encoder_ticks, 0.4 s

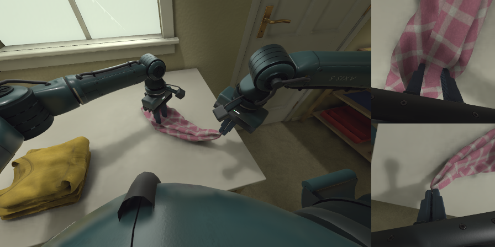R joints 102 65 -96 139 -91 80 -51, 335 -193 900, 17 12 -98, 79 57 21, 1. L joints 84 5 -91 68 85 -87 -69, 511 -19 817, 0 0 -100, -74 68 0, 31. Torso joints 301. Base. Head -14 48. Camera 105 -19 1226, 64 -16 -75, -24 -97 0
3207,2784,956,3628,1017,2958,1466,1,3006,2111,1017,2827,3017,1059,1258,31,301,0,0,2048,1891,2599

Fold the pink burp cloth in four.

3206,2783,956,3626,1018,2958,1465,0,3001,2110,1015,2825,3013,1064,1257,24,300,0,0,2048,1891,2599
